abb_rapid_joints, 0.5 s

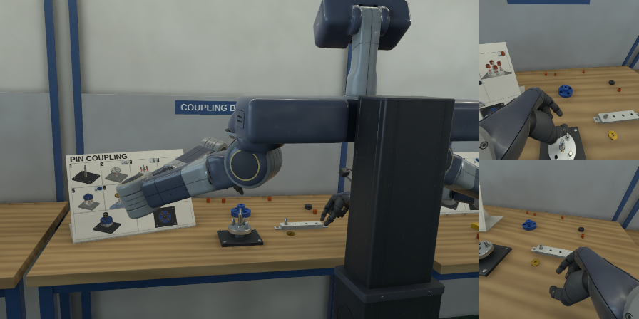R joints 77 66 -107 114 45 -40 70, 470 -166 77, 8 54 -84, 99 -15 0, 15, tips 15 26 125, 15 68 125, 6 43 74, -10 40 66, -21 40 59. L joints 53 69 -80 100 59 -55 66, 561 119 170, 6 -57 -82, -99 -14 2, 8, tips 15 -30 125, 15 -63 126, 6 -43 74, -10 -40 66, -22 -40 58. Torso joints 603. Base. Camera -728 451 548, 95 -24 -20, -24 -97 3
T_ROB_R: MoveAbsJ [77.2,65.9,-106.8,113.7,44.5,-39.6,69.7], vmax, fine, tool0;
T_ROB_R: g_MoveTo 14.5;
T_ROB_R: Set_thumb [14.6,26.0,124.6];
T_ROB_R: Set_index [15.3,68.1,125.4];
T_ROB_R: Set_middle [6.0,43.0,74.1];
T_ROB_R: Set_ring [-9.7,40.2,65.8];
T_ROB_R: Set_little [-21.0,39.5,59.0];
T_ROB_L: MoveAbsJ [53.1,69.1,-80.4,99.9,59.0,-55.4,65.6], vmax, fine, tool0;
T_ROB_L: g_MoveTo 7.7;
T_ROB_L: Set_thumb [15.0,-30.4,124.6];
T_ROB_L: Set_index [15.2,-62.9,125.7];
T_ROB_L: Set_middle [6.4,-43.3,73.7];
T_ROB_L: Set_ring [-10.1,-40.2,65.7];
T_ROB_L: Set_little [-22.0,-40.2,58.2];
Set_torso [603.3];
Set_base [0.0,0.0,0.0];

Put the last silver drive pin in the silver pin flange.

T_ROB_R: MoveAbsJ [77.3,65.9,-106.8,113.9,44.5,-39.6,69.8], vmax, fine, tool0;
T_ROB_R: g_MoveTo 14.3;
T_ROB_R: Set_thumb [14.7,26.1,124.6];
T_ROB_R: Set_index [14.9,68.2,125.2];
T_ROB_R: Set_middle [6.0,43.2,74.4];
T_ROB_R: Set_ring [-9.8,39.8,65.4];
T_ROB_R: Set_little [-20.7,39.5,59.0];
T_ROB_L: MoveAbsJ [25.3,62.5,-83.1,93.5,22.1,-68.6,105.8], vmax, fine, tool0;
T_ROB_L: g_MoveTo 8.0;
T_ROB_L: Set_thumb [14.6,-30.1,124.5];
T_ROB_L: Set_index [15.1,-62.8,125.6];
T_ROB_L: Set_middle [6.3,-43.0,73.8];
T_ROB_L: Set_ring [-10.2,-40.1,65.4];
T_ROB_L: Set_little [-21.0,-39.2,59.2];
Set_base [-0.1,0.0,0.0];
